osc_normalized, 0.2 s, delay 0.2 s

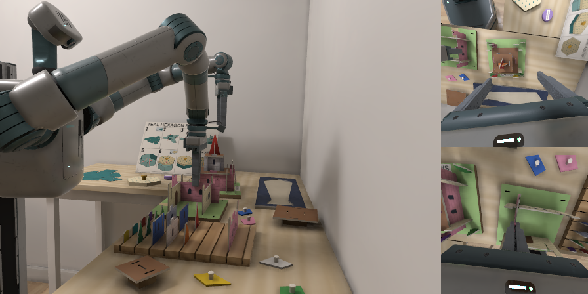R 485 174 85, 0 0 -100, -26 -97 0, 2. L 598 443 288, 0 0 -100, 0 100 0, 128. Base. Camera 429 -990 340, 12 99 -11, 99 -11 3

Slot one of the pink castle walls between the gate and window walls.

[-0.001, 0.002, 0.000, 0.000, 0.000, 0.000, 0.72, 0.000, 0.000, 0.000, 0.000, 0.000, 0.000, -1.00, 0.000, 0.000, 0.000]
